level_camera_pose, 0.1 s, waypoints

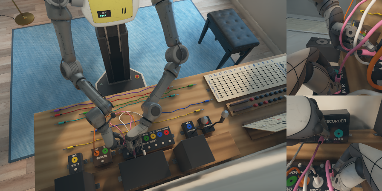R -71 990 220, 59 80 6, 8 2 -100, 1, tips 16 38 135, 17 62 136, 7 49 68, -12 46 60. L -14 918 161, 7 63 -78, 91 27 30, 2, tips 16 -37 134, 17 -62 136, 7 -48 68, -12 -47 60. Base. Camera 1074, 3 88 47, 100 -4 0
R482747305559580506508502400001t500500500i500500500m500500500r500500500 L496729290507563422591527530002t500500500i500500500m500500500r500500500 B500500500

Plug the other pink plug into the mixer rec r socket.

R482749305559580506508502400000t502519493i504480493 L497730289507563422591527530001t501491497i501509497
